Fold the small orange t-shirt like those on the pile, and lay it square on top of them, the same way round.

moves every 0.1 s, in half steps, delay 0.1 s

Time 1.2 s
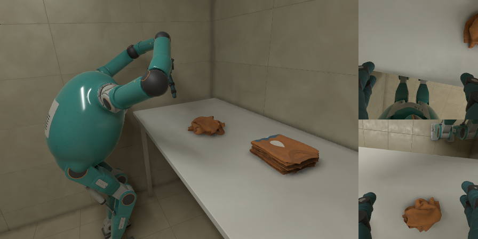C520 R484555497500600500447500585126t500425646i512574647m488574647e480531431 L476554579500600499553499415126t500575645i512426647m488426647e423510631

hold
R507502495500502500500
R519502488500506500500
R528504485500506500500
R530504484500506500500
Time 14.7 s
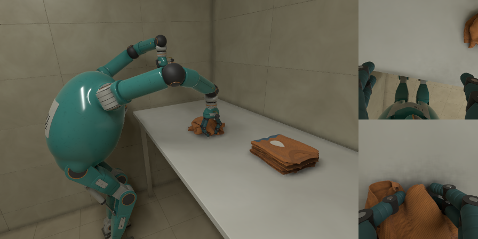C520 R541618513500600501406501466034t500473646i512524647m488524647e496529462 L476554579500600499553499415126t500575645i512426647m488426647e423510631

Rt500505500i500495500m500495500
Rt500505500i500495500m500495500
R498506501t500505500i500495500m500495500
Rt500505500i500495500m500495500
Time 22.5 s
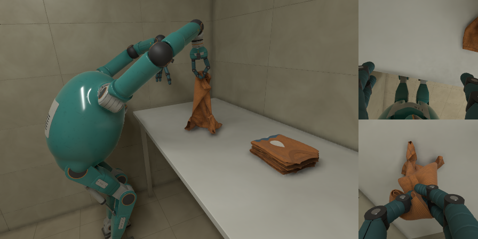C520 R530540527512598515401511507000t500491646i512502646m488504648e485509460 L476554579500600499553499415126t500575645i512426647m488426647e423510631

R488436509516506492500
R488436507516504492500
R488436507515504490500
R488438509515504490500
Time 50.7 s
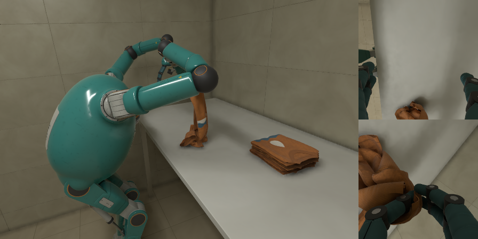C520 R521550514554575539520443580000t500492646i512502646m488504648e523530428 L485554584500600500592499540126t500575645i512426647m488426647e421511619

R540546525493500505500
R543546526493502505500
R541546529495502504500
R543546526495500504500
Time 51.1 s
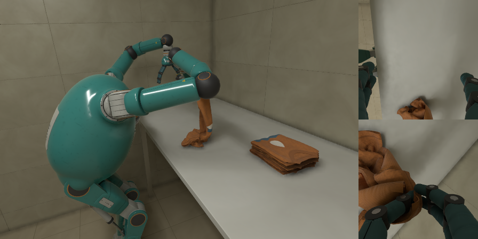C520 R530560520551579535523449583000t500492646i512502646m488504648e525536432 L485554584500600500592499540126t500575645i512426647m488426647e421511619

R543544526495500504500
R543544528493502503500
R543544528493502503500
R543542528495500504500
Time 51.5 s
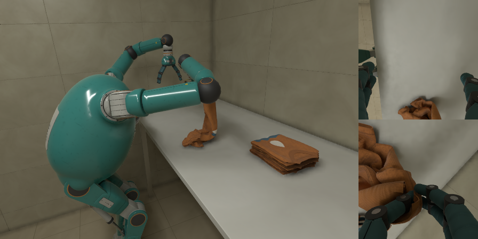C520 R539571525549582530525454585000t500492646i512502646m488504648e527542437 L485553584500600500592499540126t500575645i512426647m488426647e421511619

R543540526495500504500e503514518
R541540527495500504500
R541538527496500501500
R540540525496502501500e503534529
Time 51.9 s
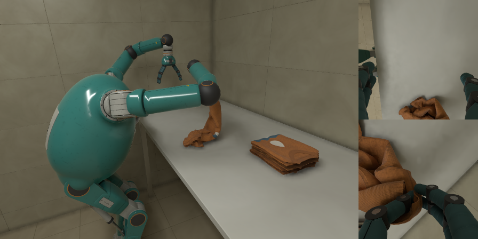C520 R548579531546584527527458587000t500492646i512502646m488504648e528545442 L485553584500600500592499540126t500575645i512426647m488426647e421511619

R542538524e501532525
R541540523499500498500e501522523
R539536523
R537538524499500498500
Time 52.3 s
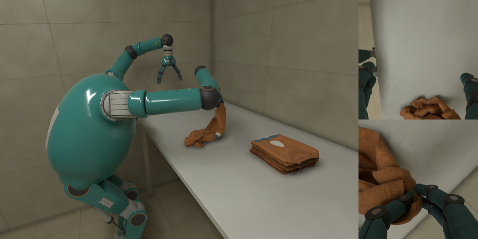C520 R557588537547585525527459587000t500492646i512502646m488504648e528551448 L485554584500600500592500540126t500575645i512426647m488426647e421511619

R539534523
R538536521498500501500
R538532521
R537532522499500498500
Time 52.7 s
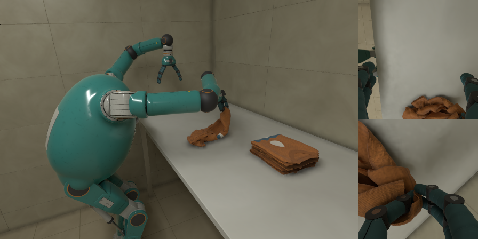C520 R566596542547585524527460588000t500492646i512502646m488504648e527555453 L485553584500600500592499540126t500575645i512426647m488426647e421511619

R536532520499502498500
R535530518
R533528519499500498500
R533528519
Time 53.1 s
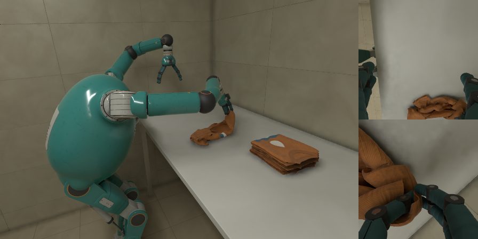C520 R574602546548585523528460588000t500492646i512502646m488504648e526559460 L485554584500600500592499540126t500575645i512426647m488426647e421511619

R533528519
R531526518498500501500
R522518513
R509508505499500498500
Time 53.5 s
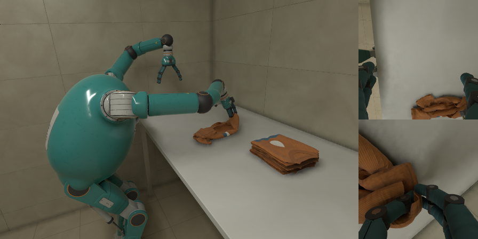C520 R581608550548585522527462588000t500492646i512502646m488504648e524561467 L485554584500600500592499540126t500575645i512426647m488426647e421511619

hold
hold
hold
hold
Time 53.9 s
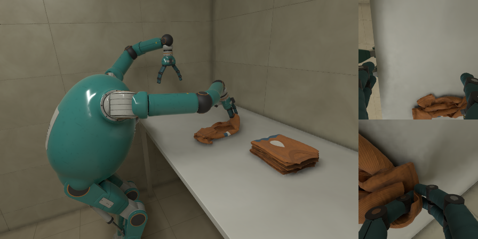C520 R582609550548585522527461588000t500492646i512502646m488504648e524561469 L485554584500600500592499540126t500575645i512426647m488426647e421511619

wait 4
Rt500522487i500485491m500481489
Rt500505495i500502497m500498496
Rt500483500i500518500m500521499
Rt500476501i500525501m500527500
Rt500470501i500527501m500528500
Rt500483500i500521501m500517500
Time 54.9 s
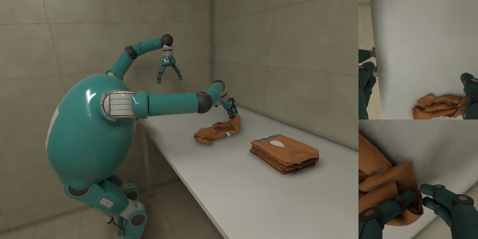C520 R582609550548585522527461588020t500480645i512515646m488518647e524562468 L485554584500600500592499540126t500575645i512426647m488426647e421511619

Rt500493500i500511500m500507500
hold
Rt500501500
hold
hold
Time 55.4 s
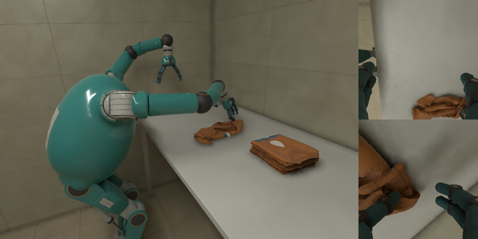C520 R582609550548585522527461588053t500464645i512534647m488535647e524561468 L485554584500600500592499540126t500575645i512426647m488426647e421511619

hold
R497482499496496501500t500495500i500505500m500505500 L503502497
R494464496493490503500t500486500i500514500m500513500 L505504491
R493454494491488504500t500479500i500521500m500521500 L506506489
R493454492490488502500t500477500i500526500m500525500 L506506489
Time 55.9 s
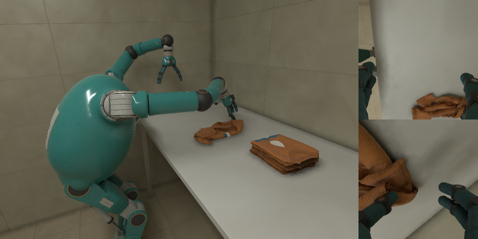C520 R581604550546586521523465591069t500456646i512542647m488542647e524559469 L486554583500600500592499540126t500575645i512426647m488426647e422511619

R492456490490486502500t500480500i500521500m500520500e502466495 L506506489
R489460489488484503500t500487500m500514499 L506506489
R488466485488482503500 L508508486
R485472484491480504500t500497500 L508508486
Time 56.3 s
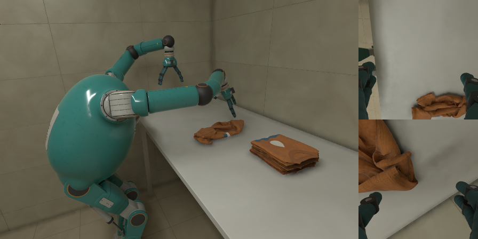C520 R579595547543588519513473595115t500433646i512566647m488566647e525553468 L488556580500600500592500540126t500575645i512426647m488426647e424511618

R486472480491478504500 L509508486
R483472479491478504500 L509508486
R482472475491478504500 L509508486
R480472471489476504500 L509510484
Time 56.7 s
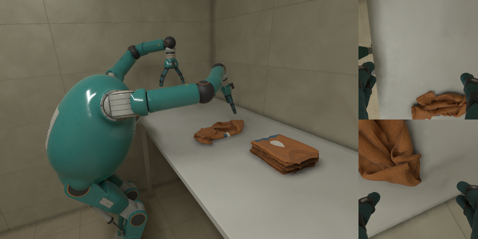C520 R575589543538591519498480598119t500431646i512567647m488567647e526549464 L490557577500600500592500540126t500575645i512426647m488426647e427511617

R481472467489476504500 L511510483498500501500
R478474466489474504500 L510510481
R477474462489474504500 L510510481
R476474460489474504500 L508510482
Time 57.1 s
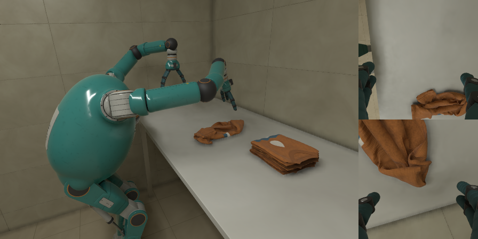C520 R570583536532593518480488597119t500431646i512567647m488567647e527546458 L492560573500600499592500540126t500575645i512426647m488426647e430511616

R475478458487474505500 L510510481
R474480456487472505500 L511510483
R474480456487472505500 L511512483e515494488
R474484456487472505500e499486464 L510512481
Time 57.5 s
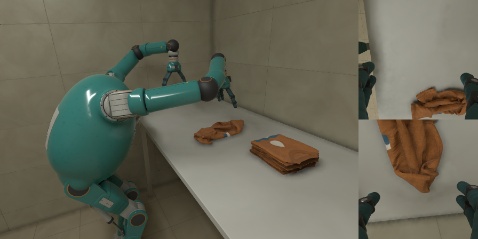C520 R564578526525596515461496592119t500431646i512567647m488567647e527543450 L494562569500600499592500540126t500575645i512426647m488426647e433511614

R472486457487472505500e498484468 L512510480
R474488456488472507500 L512512480
R475490458488472507500 L510512481
R475498458487470505500 L510514481
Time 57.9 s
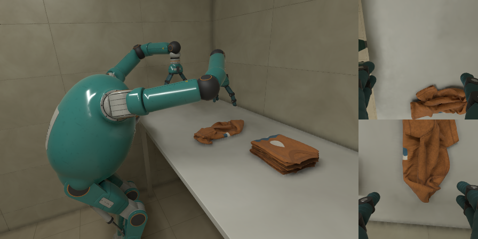C520 R558575516519598510442502582119t500431646i512567647m488567647e527540443 L496565565500600499592500540126t500575645i512426647m488426647e437510612

R477498462491470504500 L510512481
R475498465493470503500 L510512481
R477498464494468502500 L511512479
R477500464495468504500 L511512479
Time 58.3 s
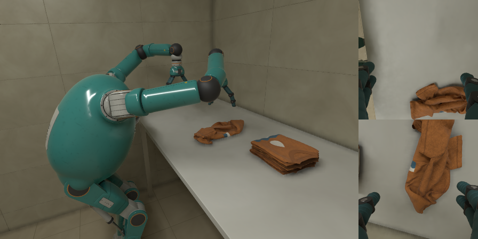C520 R553575508515599507425506566119t500431646i512567647m488567647e526540436 L498567561500600499592500540126t500575645i512426647m488426647e440511610

R478502466495470504500 L510512481
R478500466495470504500 L508512482
R478500466497470503500 L508512482
R479502468497470503500e491494467 L509514479
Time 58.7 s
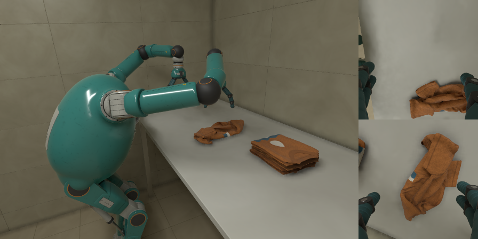C520 R548575500510599507411506546119t500431646i512567647m488567647e525541428 L500570556500600499592500540126t500575645i512426647m488426647e444511607

R479502469495470504500 L510514481
R479502469494472502500 L508512482
R479504469496472501500 L507512484
R482502471497472503500 L506512483
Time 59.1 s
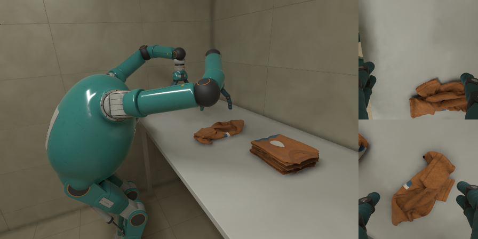C520 R543575494507600506403506525119t500431646i512567647m488567647e523540421 L502573552500600499592501540126t500575645i512426647m488426647e448512605

R483504472497474503500 L508512482
R483504472497474503500 L509510484
R483506474495474504500 L507510484
R484506476494476502500 L505510485
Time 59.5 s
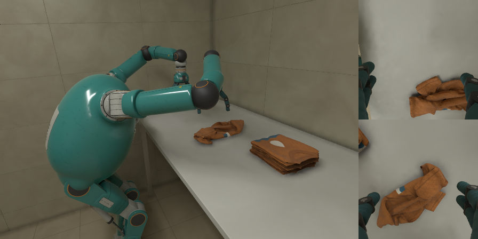C520 R539576487504600505400504505119t500431646i512567647m488567647e521540416 L504575549500600499592500540126t500575645i512426647m488426647e451513602

R485506478496478501500 L505510485
R485506478499478503500 L505510485
R486506480499478503500 L506510487
R488506481496480501500 L506508487
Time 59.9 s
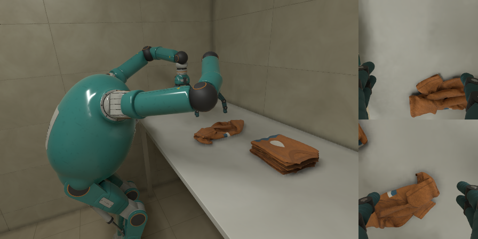C520 R535578482502600503401502487119t500431646i512567647m488567647e520541411 L505577545500600499592501540126t500575645i512426647m488426647e453514600

R488506481496482501500 L504508488
R489508483497482503500 L505508490
R490508485499484503500 L505508491
R491506488498488501500 L503506492
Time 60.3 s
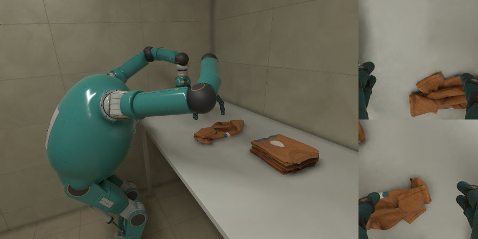C520 R533579478500600501404500473119t500431646i512567647m488567647e518541408 L506579543500600499592501540126t500575645i512426647m488426647e455514598

R495502493498492501500
hold
R500500500 L500500500
hold
Rt500505500i500497500m500496500
R498504505t500513500i500489500m500488500
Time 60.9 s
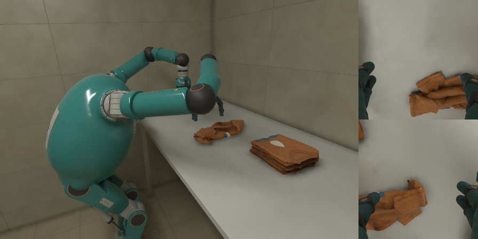C520 R532580477499600500405499469118t500431646i512567647m488567647e517541407 L506580542500600499592501540126t500575645i512426647m488426647e456515598

R496510512m500488500
R494514517500498500500t500508500i500490500m500488500
R495516519t500505500i500490500m500488500
R493518520500498500500t500504500i500489500m500488500
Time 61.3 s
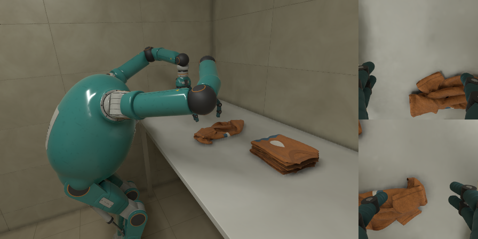C520 R531582480499600500405499468093t500444646i512555647m488553647e518542408 L506580542500600499592501540126t500575645i512426647m488426647e456515598

R494518522500496500500t500505500i500489500m500488500e508502514
R494520522t500507500i500489500m500488500
R494522522501496497500t500508500i500489500m500495500 L500500500
R493524520t500509500i500495500m500495500
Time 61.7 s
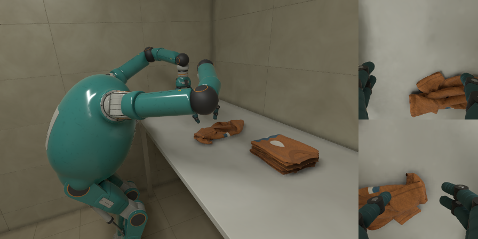C520 R529586484500600500406500466073t500450646i512542647m488539647e520544412 L506580542500600499592501540126t500575645i512426647m488426647e456515598

R495526519500496500500t500509500i500495500m500496500
R495528519t500509500
R494528517500496500500t500501500
R495528515t500509498i500490498m500491498
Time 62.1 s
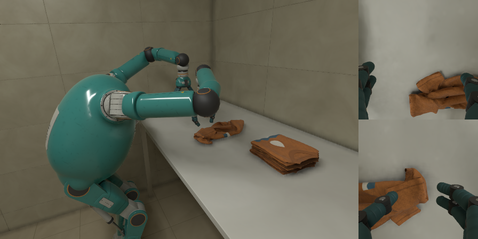C520 R528592489500600500407500463058t500461646i512536647m488535647e522547415 L506580542500600499592501540126t500575645i512426647m488426647e456515598

R496528512500496500500t500503499i500498499m500498500
R498530511t500511498i500493499m500493499
R497530510500498500500t500500501i500504501m500504501
R497528508
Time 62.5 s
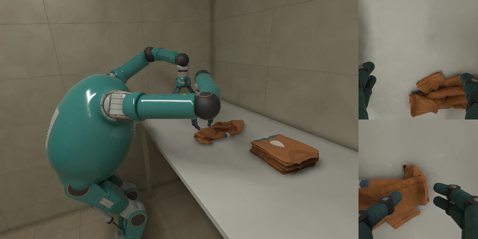C520 R527598491500600500408500461045t500468645i512530646m488530646e523550417 L506580542500600499592501540126t500575645i512426647m488426647e456515598

R498528507t500496501
R498528507i500502500
R498528505
R499526503
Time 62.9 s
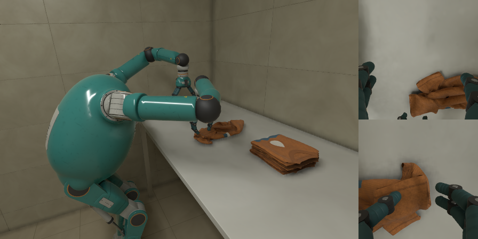C520 R527605493500600500408500460052t500465646i512534647m488534647e524553419 L506580542500600499592501540126t500575645i512426647m488426647e456515598

R501524502
R501520502
R501518502
hold
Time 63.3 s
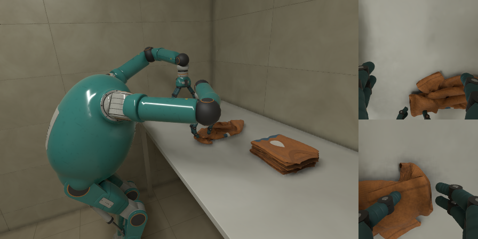C520 R527610493500600500408500460053t500465646i512534647m488534647e524556419 L506580542500600499592501540126t500575645i512426647m488426647e456515598

hold
R500500500
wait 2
R501502502t500504500i500496500m500496500
R501504502t500505500i500495500m500495500
R501506502t500505500i500495500m500495500
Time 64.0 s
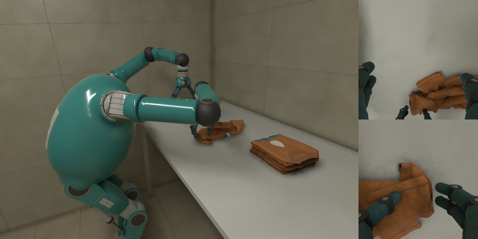C520 R527611494500600500408500460050t500466646i512533647m488533647e524557419 L506580542500600499592501540126t500575645i512426647m488426647e456515598

R501506502t500505500i500495500m500495500
R501506504t500506500i500495500m500495500
R501506504i500494500m500495500
Rt500506500i500494500m500495500
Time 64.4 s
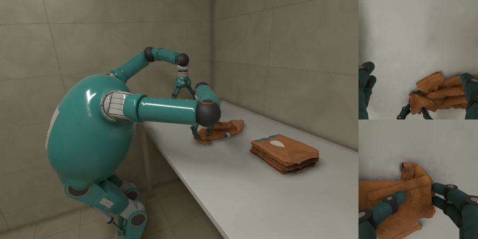C520 R527612494500600500408500460037t500473646i512527647m488527647e524558420 L506580542500600499592501540126t500575645i512426647m488426647e456515598

Rt500506500i500494500m500495500
Rt500506500i500494500m500495500
Rt500506500i500494500m500495500
Rt500506500i500494500m500495500
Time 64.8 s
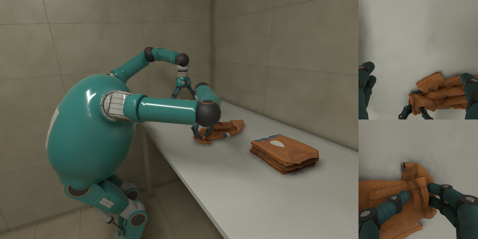C520 R527612494500600500408500460025t500479646i512520647m488521647e524558420 L506580542500600499592501540126t500575645i512426647m488426647e456515598

Rt500506500i500494500m500495500
Rt500506500i500494500m500495500
Rt500506500i500494500m500495500
Rt500506500i500494500m500495500
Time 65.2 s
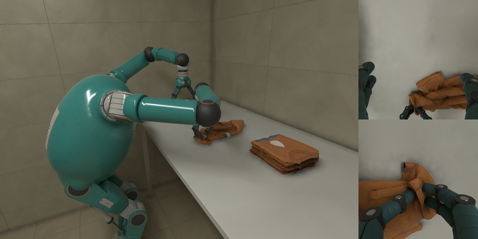C520 R527612494500600500408500460012t500486646i512513647m488516647e524558420 L506580542500600499592501540126t500575645i512426647m488426647e456515598

Rt500506500i500494500m500494500
Rt500506500i500494500m500494500
Rt500506499i500494499m500494499
Rt500507499i500493499m500493499
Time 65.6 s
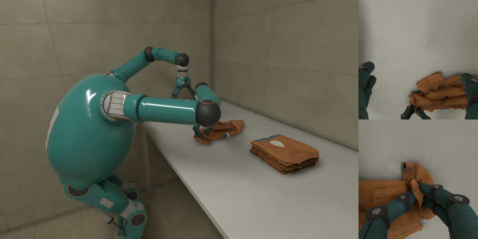C520 R527612494500600500408500460001t500491647i512508648m488511647e524558420 L506580542500600499592501540126t500575645i512426647m488426647e456515598

Rt500503499i500492499m500493499
Rm500493499
Ri500497498m500492499
Rm500492499
Rt500514494i500488495m500490496
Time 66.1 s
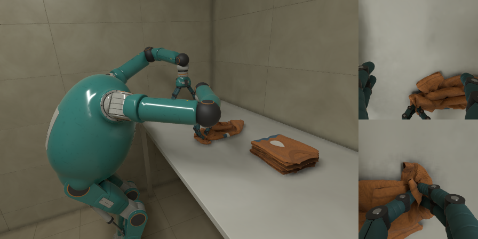C520 R527612494500600500408500460001t500489648i512506649m488508648e524558420 L506580542500600499592501540126t500575645i512426647m488426647e456515598

Rt500523488i500480491m500484491
Rt500530482i500475487m500478487
Ri500476487
hold
Rm500479488
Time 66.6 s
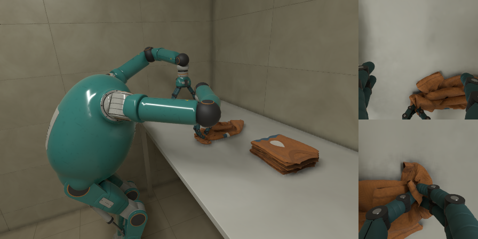C520 R527612494500600500408500460000t500490647i512504648m488506648e524558420 L506580542500600499592501540126t500575645i512426647m488426647e456515598

R500498500 L501502497t500492500i500508500m500508500
R499490498 L503504497t500488500i500512500m500512500
R500484496 L504506494503498501500t500489500i500511500m500511500
R502480495 L505508491t500491500i500511500m500511500e506496489
R502478493 L505510491500496500500t500493500i500504500m500504500e506496489
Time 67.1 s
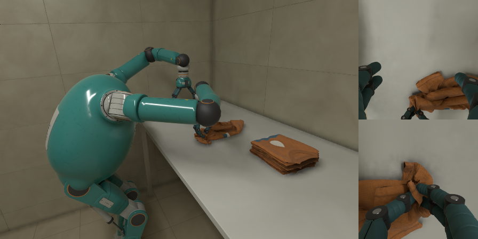C520 R527610494500600500408500460000t500491647i512504648m488507647e524557419 L507581541499600500591501540110t500564646i512437647m488437647e457515597

R502476493 L506510489t500494500i500504500m500504500
R501476491 L506512489500496500500t500496500i500504500m500504500
R503476490 L507514491500496500500t500500501i500505500m500505500
R504476488501498502500 L508514488500496500500t500503500i500501500m500501500
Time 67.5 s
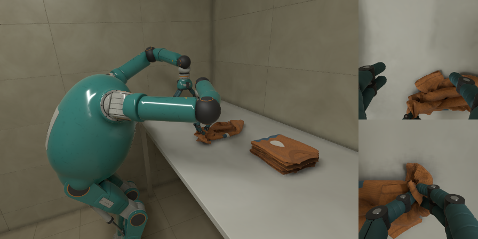C520 R527605492500600500408500460000t500491647i512504648m488507647e523554418 L508583539499600500590501543096t500557646i512443647m488443647e459515594

R505478485 L508512488500496500500t500499500i500502500m500502500
R504480483500500500500 L508512488500494500500t500487500i500510500m500510500
R504482483 L508514486t500499500i500501500m500501500
R503482481 L508516486501496497500t500492500i500506500m500506500
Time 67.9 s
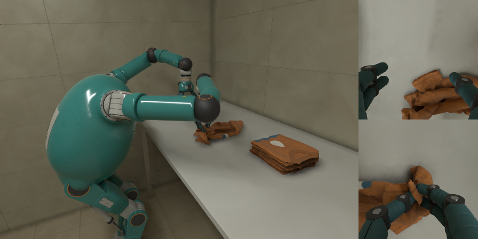C520 R528600489500600500408500460000t500491647i512504648m488507647e522552415 L510586536499600500589501546090t500555646i512448647m488448647e461516592

R505484479 L510514487501494497500t500504499i500495500m500495500
R506484476e489482478 L509514486500494500500t500503499
R507486474 L508514488500496500500
R507486474 L508514488500496500500
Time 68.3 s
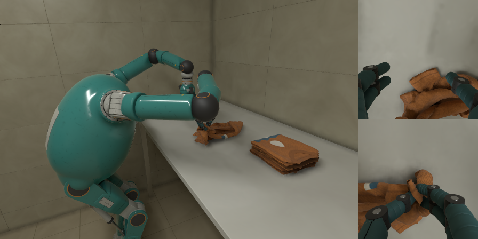C520 R530597485500600500408500460000t500491647i512504648m488507647e521549411 L512589533500600500587500549088t500553646i512448647m488448647e464518589

R507488474 L508514488500496500500
R507490474 L506512489500496500500
R505492474 L506512489500496500500
R505492474 L506512489500496500500
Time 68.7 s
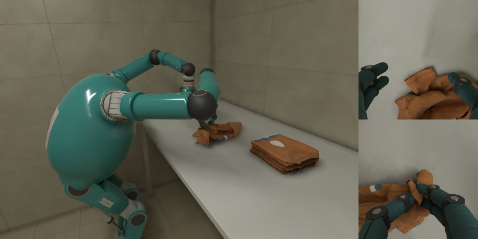C520 R531594479500600500408500460000t500491647i512504648m488507647e518546406 L513592531500600500585500552092t500555646i512446647m488446647e466519587

R505494474 L507510491
R506496476 L505508491500498500500
R505496481 L503508492500496500500
R505498485 L504506494
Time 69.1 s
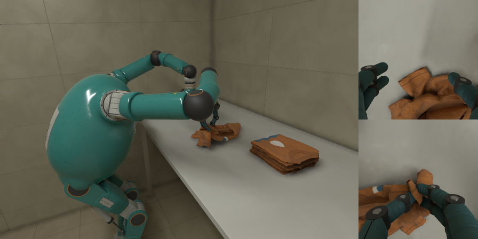C520 R532593474500600500408500460000t500491647i512504648m488507647e515545402 L515594529499600500584500554092t500555646i512446647m488446647e468520584

hold
hold
hold
hold
hold
